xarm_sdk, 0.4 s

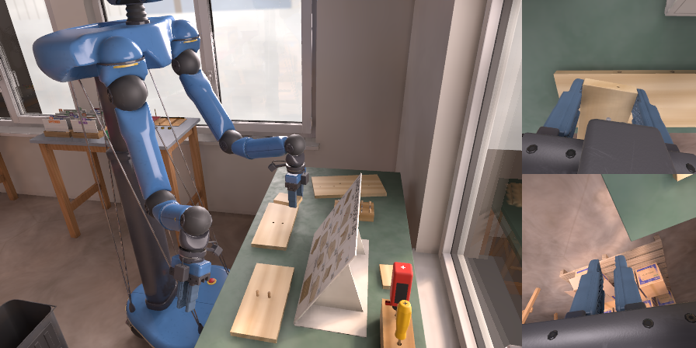R 368 -583 907, -10 -38 -92, 97 -26 0, 17. L 558 -5 895, 0 -1 -100, -19 -98 1, 60. Base. Camera 776 -1233 1648, -24 86 -46, 97 24 -6
right.set_servo_cartesian([367.8, -583.1, 907.4, -179.9, 23.0, 75.2])
right.set_gripper_position(155)
left.set_servo_cartesian([557.5, -5.3, 894.7, 179.6, 0.1, -10.8])
left.set_gripper_position(541)
base.move(0.0, 0.0, 0.0)

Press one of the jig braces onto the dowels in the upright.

right.set_servo_cartesian([367.5, -583.7, 907.1, -180.0, 23.0, 75.2])
left.set_servo_cartesian([557.2, -5.9, 895.1, 179.6, 0.1, -10.8])
left.set_gripper_position(454)
base.move(12.2, -14.6, -13.6)
